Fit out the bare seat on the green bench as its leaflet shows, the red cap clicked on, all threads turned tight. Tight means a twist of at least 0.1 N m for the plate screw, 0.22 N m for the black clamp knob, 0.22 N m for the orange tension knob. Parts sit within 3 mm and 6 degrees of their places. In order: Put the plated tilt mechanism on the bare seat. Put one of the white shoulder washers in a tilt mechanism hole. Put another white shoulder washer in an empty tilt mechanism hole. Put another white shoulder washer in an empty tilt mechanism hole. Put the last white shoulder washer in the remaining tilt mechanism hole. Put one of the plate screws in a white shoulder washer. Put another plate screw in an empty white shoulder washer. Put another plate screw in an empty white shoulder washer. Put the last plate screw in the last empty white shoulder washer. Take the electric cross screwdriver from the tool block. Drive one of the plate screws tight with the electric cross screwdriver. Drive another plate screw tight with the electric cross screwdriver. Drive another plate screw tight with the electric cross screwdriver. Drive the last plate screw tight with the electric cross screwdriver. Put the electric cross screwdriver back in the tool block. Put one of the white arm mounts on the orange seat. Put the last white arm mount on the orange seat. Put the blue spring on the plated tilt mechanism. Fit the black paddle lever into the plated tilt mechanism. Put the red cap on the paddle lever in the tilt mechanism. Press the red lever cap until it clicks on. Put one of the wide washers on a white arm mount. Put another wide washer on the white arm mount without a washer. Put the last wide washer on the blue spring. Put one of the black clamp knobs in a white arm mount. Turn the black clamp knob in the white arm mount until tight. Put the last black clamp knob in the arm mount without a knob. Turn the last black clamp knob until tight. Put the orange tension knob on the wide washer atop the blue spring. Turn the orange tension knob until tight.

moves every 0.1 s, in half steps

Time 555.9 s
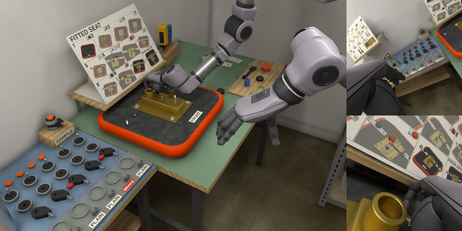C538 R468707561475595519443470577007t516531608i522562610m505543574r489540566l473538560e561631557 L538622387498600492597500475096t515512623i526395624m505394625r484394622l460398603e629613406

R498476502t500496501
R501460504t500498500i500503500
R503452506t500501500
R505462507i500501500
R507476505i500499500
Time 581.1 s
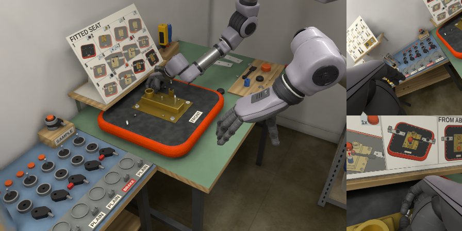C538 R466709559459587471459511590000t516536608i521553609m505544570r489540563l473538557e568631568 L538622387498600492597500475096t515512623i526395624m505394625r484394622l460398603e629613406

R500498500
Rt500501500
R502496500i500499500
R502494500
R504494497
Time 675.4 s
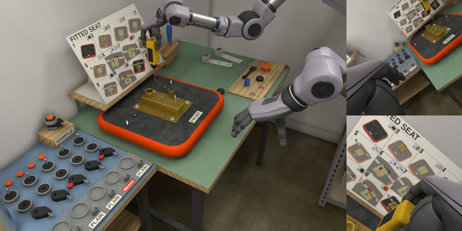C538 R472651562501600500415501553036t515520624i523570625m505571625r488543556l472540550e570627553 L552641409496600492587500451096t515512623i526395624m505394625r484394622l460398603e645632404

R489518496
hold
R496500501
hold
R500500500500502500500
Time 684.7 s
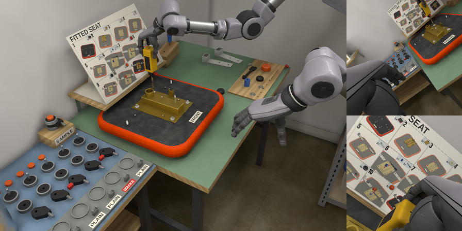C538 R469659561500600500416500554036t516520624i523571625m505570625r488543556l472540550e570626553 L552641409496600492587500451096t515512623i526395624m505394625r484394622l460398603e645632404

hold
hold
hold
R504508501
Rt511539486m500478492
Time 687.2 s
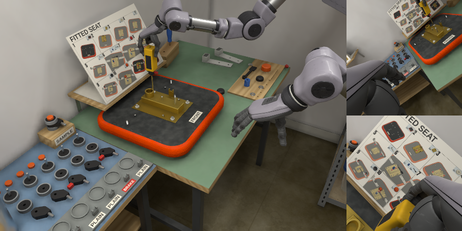C538 R470657561500600500407500537035t518519624i523570625m505569625r488543556l472540550e571628555 L552641409496600492587500451096t515512623i526395624m505394625r484394622l460398603e644632404

R498458498500498500500
R495438493500494500500
R489426482500488500500t502540485m500482493
R480424465500478500500
R471434452500470500500
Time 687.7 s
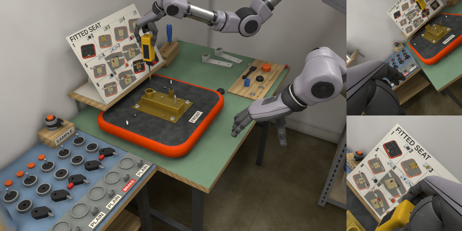C538 R468641557500600500404500528036t517519624i523570625m505570625r488543556l472540550e566623553 L552641409496600492587500451096t515512623i526395624m505394625r484394622l460398603e644632404

R468456447500466500500
R468476445498464500500
R468496443498464500500
R468514447500466500500
R468534447500466502500
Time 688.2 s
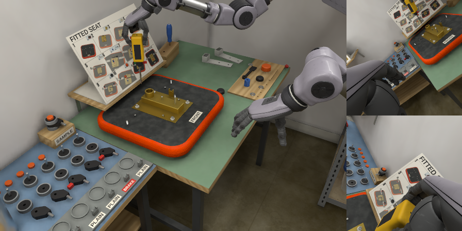C538 R459637542501600500400501496036t516519624i523570625m505570626r488543556l472540550e560613549 L552641409496600492587500451096t515512623i526395624m505394625r484394622l460398603e644632404

R471550450498468502500t502540485
R480562465498478500500
R486558480498488500500
R494542491498494502500
R497524496
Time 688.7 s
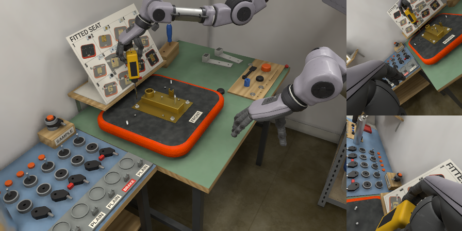C538 R454651534500600500402500478036t514520624i523570625m505570626r488543556l472540550e557609547 L552641409496600492587500451096t515512623i526395624m505394625r484394622l460398603e644632404

R500514500500500500500
R498506500
hold
hold
hold
R499502496502500502500
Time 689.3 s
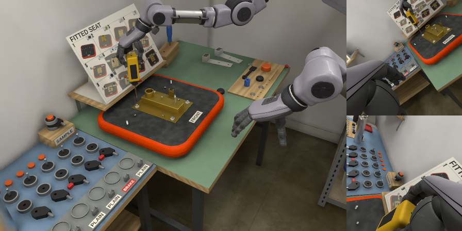C538 R454653534500600500402500478036t514520624i523570625m505571626r488543556l472540550e557609547 L552641409496600492587500451096t515512623i526395624m505394625r484394622l460398603e644632404

R501506494505500503500
R503510493
R501510496502500502500t506540486m500480492
R500510498
R498506500
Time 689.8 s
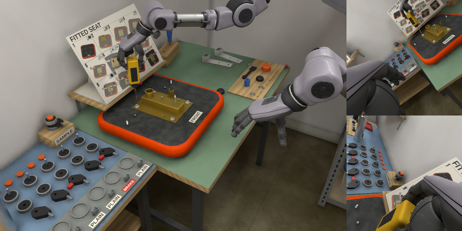C538 R454656533498600502402499478036t515520624i523570625m505570626r488543556l472540550e559610546 L552641409496600492587500451096t515512623i526395624m505394625r484394622l460398603e644632404

R498504500
R498504500
R500504500
R500504500
R500504500
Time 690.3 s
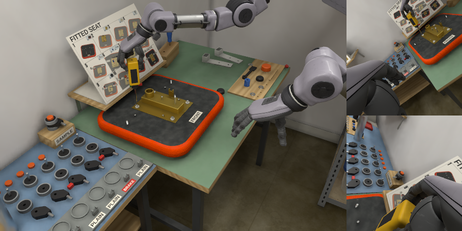C538 R454657533498600502402499478036t515520624i523570625m505570626r488543556l472540550e558610546 L552641409496600492587500451096t515512623i526395624m505394625r484394622l460398603e644632404

R500506500
hold
hold
hold
hold
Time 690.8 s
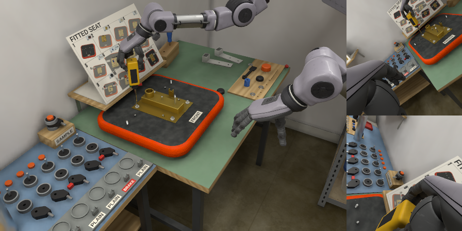C538 R454657533498600502402499478036t515520624i523570625m505570626r488543556l472540550e558610546 L552641409496600492587500451096t515512623i526395624m505394625r484394622l460398603e644632404

R502506500
hold
R502508500
hold
hold
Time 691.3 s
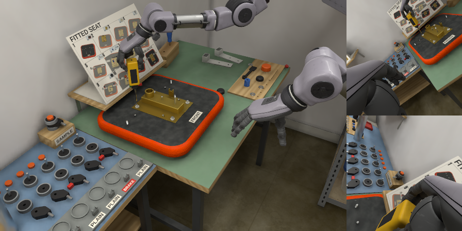C538 R454657533498600502402499478036t515520624i523570625m505570626r488543556l472540550e558610546 L552641409496600492587500451096t515512623i526395624m505394625r484394622l460398603e644632404

hold
hold
hold
hold
hold
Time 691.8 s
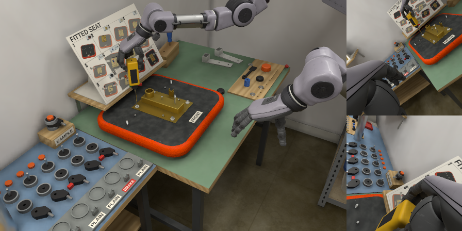C538 R454657532498600502402499478036t515520624i523570625m505570626r488543556l472540550e558610546 L552641409496600492587500451096t515512623i526395624m505394625r484394622l460398603e644632404

R502508502
hold
hold
R502510500
hold
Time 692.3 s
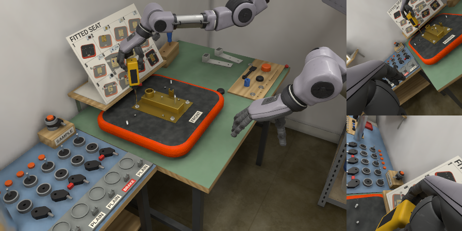C538 R454658533498600502402499478036t515520624i523570625m505570626r488543556l472540550e558610546 L552641409496600492587500451096t515512623i526395624m505394625r484394622l460398603e644632404

hold
hold
hold
hold
hold
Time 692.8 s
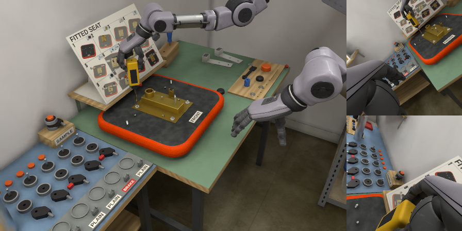C538 R454658533498600502402499478036t515520624i523570625m505570626r488543556l472540550e558610546 L552641409496600492587500451096t515512623i526395624m505394625r484394622l460398603e644632404

hold
R502510502
hold
hold
R504510499
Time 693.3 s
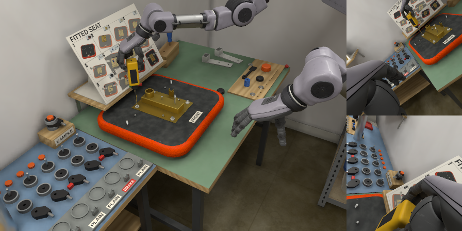C538 R454658533498600502402499478036t515520624i523570625m505570626r488543556l472540550e558610546 L552641409496600492587500451096t515512623i526395624m505394625r484394622l460398603e644632404

hold
hold
hold
R502512502
hold
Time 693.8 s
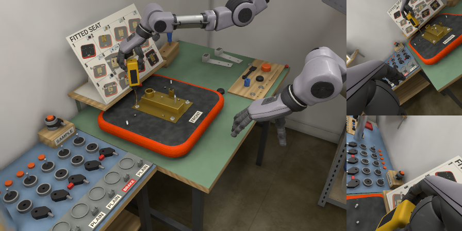C538 R454658533498600502402499478036t515520624i523570625m505570626r488543556l472540550e558610546 L552641409496600492587500451096t515512623i526395624m505394625r484394622l460398603e644632404

hold
hold
hold
hold
hold
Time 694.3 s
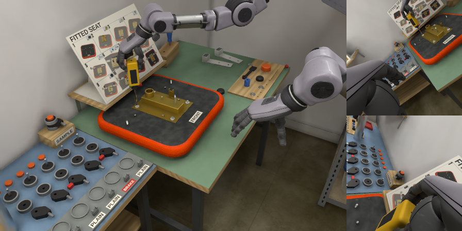C538 R454658533498600502402499478036t515520624i523570625m505570626r488543556l472540550e558610546 L552641409496600492587500451096t515512623i526395624m505394625r484394622l460398603e644632404

R504510499
hold
hold
hold
hold
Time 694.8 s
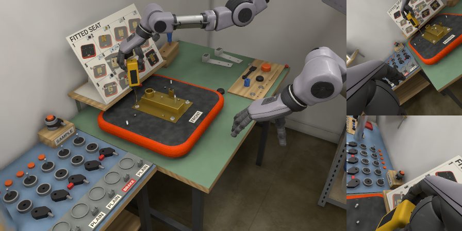C538 R454658533498600502402499478036t515520624i523570625m505570626r488543556l472540550e558610546 L552641409496600492587500451096t515512623i526395624m505394625r484394622l460398603e644632404

hold
Ri499480494m500480491
hold
hold
hold
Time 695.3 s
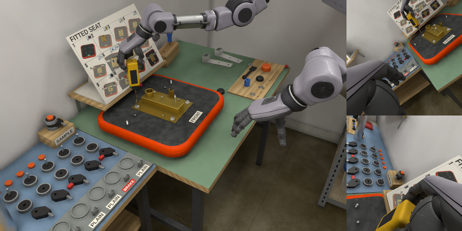C538 R454658532498600502402499478036t515520624i523570625m505570625r488543556l472540550e558610546 L552641409496600492587500451096t515512623i526395624m505394625r484394622l460398603e644632404

hold
hold
hold
hold
hold
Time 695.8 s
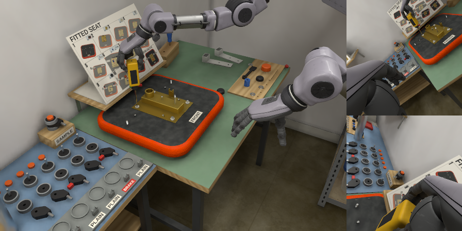C538 R454658532498600502402499478036t515520624i523570625m505570625r488543556l472540550e558610546 L552641409496600492587500451096t515512623i526395624m505394625r484394622l460398603e644632404

hold
hold
hold
hold
hold
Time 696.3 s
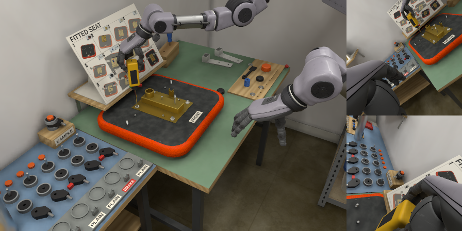C538 R454658532498600502402499478036t515520624i523570625m505570625r488543556l472540550e558610546 L552641409496600492587500451096t515512623i526395624m505394625r484394622l460398603e644632404

hold
hold
hold
hold
hold
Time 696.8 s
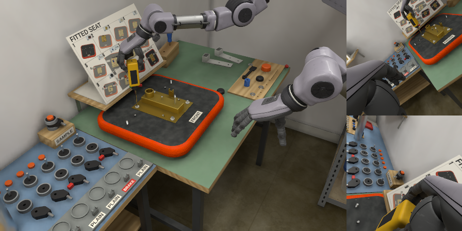C538 R454658532498600502402499478036t515520624i523570625m505570625r488543556l472540550e558610546 L552641409496600492587500451096t515512623i526395624m505394625r484394622l460398603e644632404

hold
hold
hold
hold
hold
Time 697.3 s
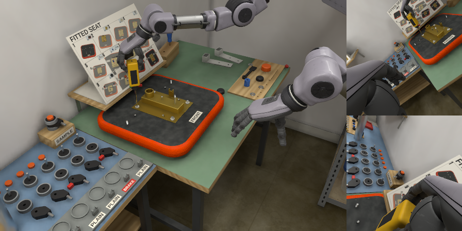C538 R454658532498600502402499478036t515520624i523570625m505570625r488543556l472540550e558610546 L552641409496600492587500451096t515512623i526395624m505394625r484394622l460398603e644632404

hold
hold
hold
hold
hold
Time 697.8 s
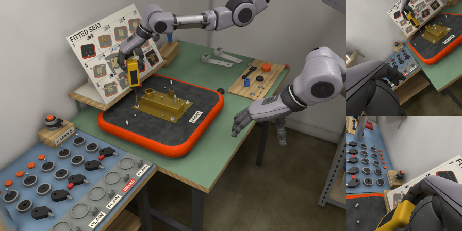C538 R454659532498600502402499478036t515520624i523570625m505570625r488543556l472540550e558610546 L552641409496600492587500451096t515512623i526395624m505394625r484394622l460398603e644632404

hold
hold
hold
R502508502
hold
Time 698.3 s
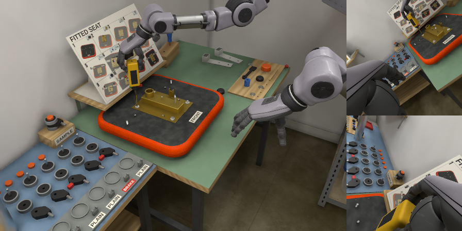C538 R454659533498600502402499478036t515520624i523570625m505570625r488543556l472540550e558610546 L552641409496600492587500451096t515512623i526395624m505394625r484394622l460398603e644632404

hold
hold
hold
hold
hold
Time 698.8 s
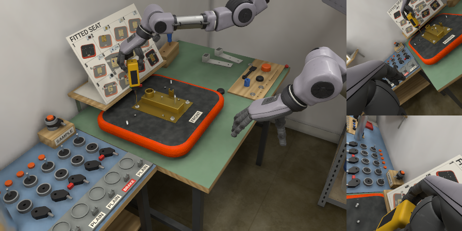C538 R454659533498600502403499478036t514520624i523570625m505570625r488543556l472540550e558610546 L552641409496600492587500451096t515512623i526395624m505394625r484394622l460398603e644632404

hold
hold
hold
R502508500
hold
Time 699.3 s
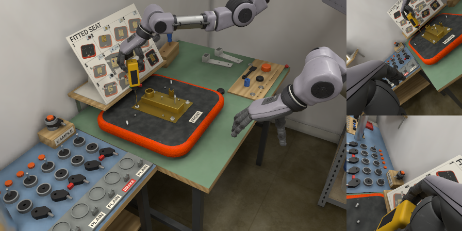C538 R454659532498600502403499478036t513520624i523570625m505571626r488543556l472540550e558610546 L552641409496600492587500451096t515512623i526395624m505394625r484394622l460398603e644632404

hold
hold
Rt510540486i499481494m500478490
hold
R502506502
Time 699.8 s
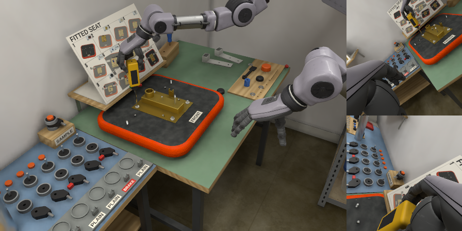C538 R454659532498600502403499477036t512520624i522569625m505571625r488543556l472540550e558610546 L552641409496600492587500451096t515512623i526395624m505394625r484394622l460398603e644632404

R502504502
R502502502
R502500502
R500498502t509540486i499481494m500479491
R500498500500496502500
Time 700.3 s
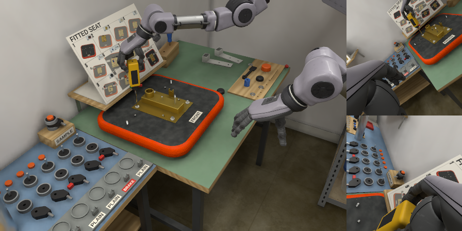C538 R454659533499600502403499477036t514519624i522570625m505571625r488543556l472540550e558610546 L552641409496600492587500451096t515512623i526395624m505394625r484394622l460398603e644632404

R500496500500492502500
R500496500500490500500
R498496500500490500500
R498496500500492500500
R498494500500492502500
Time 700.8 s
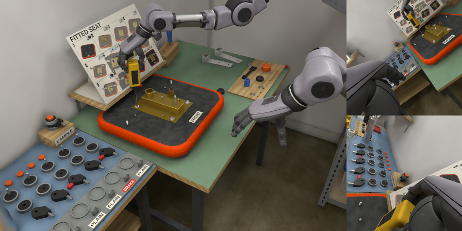C538 R454659533499600502405499469036t517519625i523570625m505569625r488543556l472540550e558610547 L552641409496600492587500451096t515512623i526395624m505394625r484394622l460398603e644632404

R498494498500494502500
R498492500500496500500
R498490500t503541485m500482492
R500492500498498500500
R500494498
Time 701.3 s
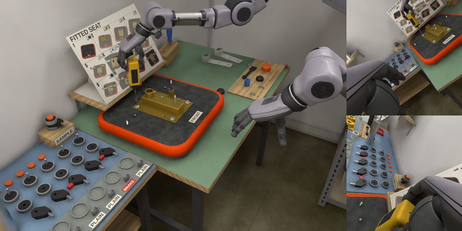C538 R454657533498600502406499465036t518519625i523570625m505569625r488543556l472540550e558610548 L552641409496600492587500451096t515512623i526395624m505394625r484394622l460398603e644632404

hold
Rt502541485
hold
hold
R500486500
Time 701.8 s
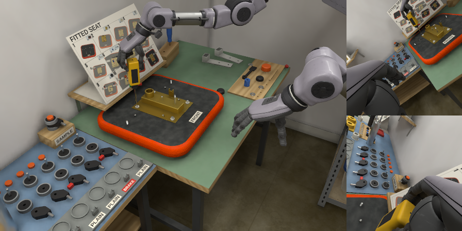C538 R454657533498600502406499465036t516519625i523570625m505569625r488543556l472540550e557610548 L552641409496600492587500451096t515512623i526395624m505394625r484394622l460398603e644632404

R500476502500496500500
R498478502500490498500
R497486505498486498500
R495490505498486498500
R497494505498488498500
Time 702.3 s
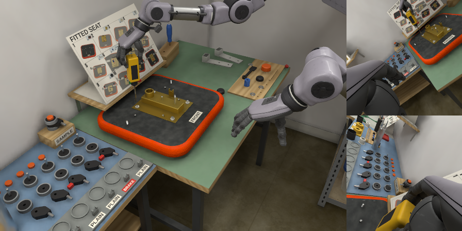C538 R454653533499600501410499457036t516519625i523570625m505570625r488543556l472540550e556608550 L552641409496600492587500451096t515512623i526395624m505394625r484394622l460398603e644632404

R498496502t503540486i499481494
R500496502500496498500
hold
R498498500
hold
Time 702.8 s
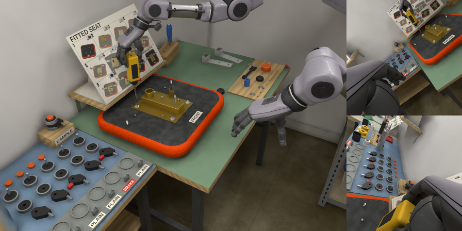C538 R454653534500600500411500453036t515519625i523570625m505570625r488543556l472540550e555606550 L552641409496600492587500451096t515512623i526395624m505394625r484394622l460398603e644632404

hold
hold
hold
R500502498
R499506496
R499510496502500500500
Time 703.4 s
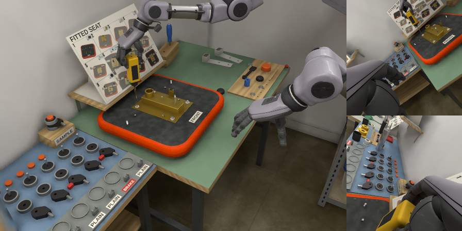C538 R454654533500600500411500454036t515519624i523570625m505570625r488543556l472540550e555606550 L552641409496600492587500451096t515512623i526395624m505394625r484394622l460398603e644632404

R499512496
R500508498
R500504500
R498504500t503540485i499481494
R498506500
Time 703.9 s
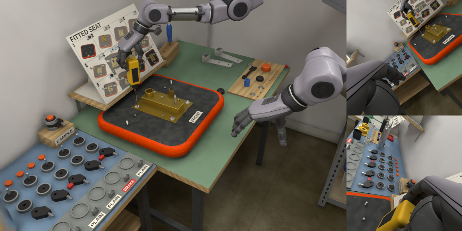C538 R454657533500600501411501454036t515519624i523570625m505570625r488543556l472540550e555606550 L552641409496600492587500451096t515512623i526395624m505394625r484394622l460398603e644632404

R498504500
R500504500
R500504500
hold
R498500500
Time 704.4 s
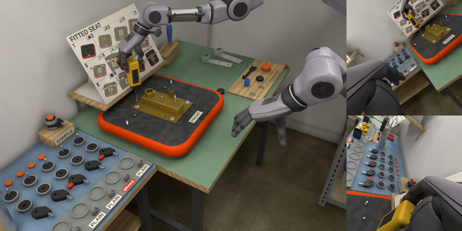C538 R454658533500600501411501454036t514519624i523570625m505570625r488543556l472540550e555606550 L552641409496600492587500451096t515512623i526395624m505394625r484394622l460398603e644632404

hold
R500500500
hold
R500500498
R498502500
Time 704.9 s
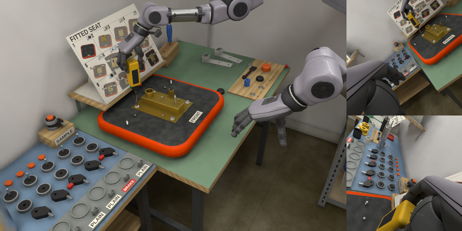C538 R454659533500600501411501454036t514519624i523570625m505570625r488543556l472540550e554606550 L552641409496600492587500451096t515512623i526395624m505394625r484394622l460398603e644632404

hold
R500504500
hold
R502506500
hold
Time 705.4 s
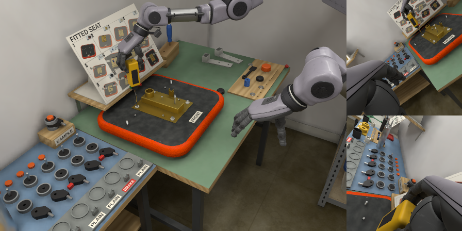C538 R454659533500600501411501454036t514519624i523570625m505570625r488543556l472540550e554605550 L552641409496600492587500451096t515512623i526395624m505394625r484394622l460398603e644632404

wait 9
Rt505540486i499481494
hold
hold
hold
hold
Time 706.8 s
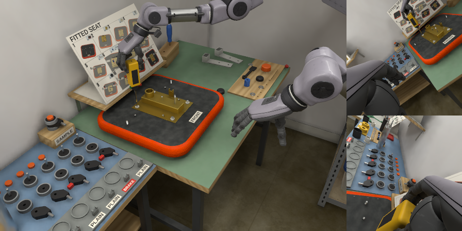C538 R454659533500600501411501454036t514519624i523570625m505570625r488543556l472540550e554605550 L552641409496600492587500451096t515512623i526395624m505394625r484394622l460398603e644632404

R502506500
R502508500
Rt508540486i499481494m500480492
hold
hold
hold
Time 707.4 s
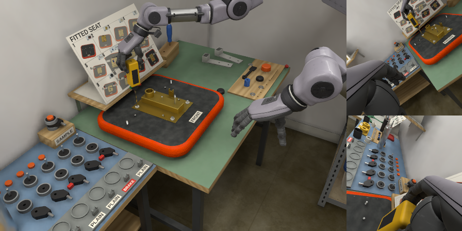C538 R454659533500600501412501453036t511520624i522569625m505571625r488543556l472540550e554605550 L552641409496600492587500451096t515512623i526395624m505394625r484394622l460398603e644632404

hold
Rt513540486
hold
R502508502
hold
